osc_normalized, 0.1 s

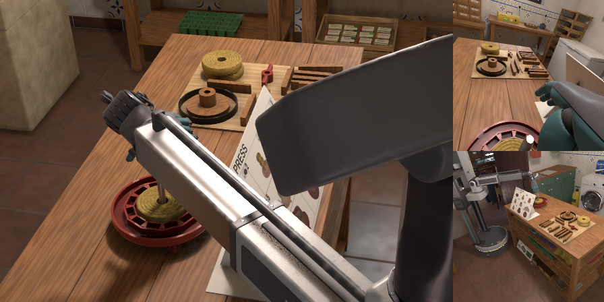R 911 -126 214, 38 1 -93, 6 -100 2, 93, tips 15 -23 116, 21 120 108, 4 122 112, -12 122 109, -30 117 86. Base. Camera -267 504 1137, 67 -46 -58, -60 -80 -5

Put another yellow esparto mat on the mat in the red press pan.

[-0.001, 0.003, 0.001, 0.000, 0.000, 0.000, -1.00, 0.000, 0.000, 0.000, 0.000, 0.000, 0.000, 0.000, 0.000, 0.000, 0.000, 0.000, 0.000, 0.000, 0.000, 0.000, 0.014, -0.081, 0.016]
